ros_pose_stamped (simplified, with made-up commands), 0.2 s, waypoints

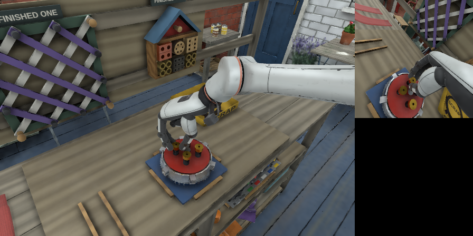R 598 82 126, -2 2 -100, 91 42 -1, 13, tips 16 48 175, 35 81 177, 9 85 177, -14 58 85, -30 58 77. Base. Camera 238 390 614, 59 -51 -63, -63 -77 3
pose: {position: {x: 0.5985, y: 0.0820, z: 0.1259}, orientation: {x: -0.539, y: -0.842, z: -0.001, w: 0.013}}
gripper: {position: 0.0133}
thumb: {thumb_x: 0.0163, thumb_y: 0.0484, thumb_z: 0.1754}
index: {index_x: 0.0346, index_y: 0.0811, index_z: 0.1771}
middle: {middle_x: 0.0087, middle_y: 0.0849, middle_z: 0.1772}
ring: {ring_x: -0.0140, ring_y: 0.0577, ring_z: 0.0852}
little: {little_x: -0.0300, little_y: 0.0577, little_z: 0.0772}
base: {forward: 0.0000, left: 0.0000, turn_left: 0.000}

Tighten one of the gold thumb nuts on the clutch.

pose: {position: {x: 0.5984, y: 0.0825, z: 0.1271}, orientation: {x: -0.620, y: -0.784, z: 0.001, w: 0.011}}
gripper: {position: 0.0004}
thumb: {thumb_x: 0.0293, thumb_y: 0.0834, thumb_z: 0.1624}
index: {index_x: 0.0308, index_y: 0.0660, index_z: 0.1709}
middle: {middle_x: 0.0078, middle_y: 0.0676, middle_z: 0.1690}
ring: {ring_x: -0.0140, ring_y: 0.0587, ring_z: 0.0812}
little: {little_x: -0.0300, little_y: 0.0587, little_z: 0.0742}
base: {forward: 0.0001, left: -0.0001, turn_left: 0.000}
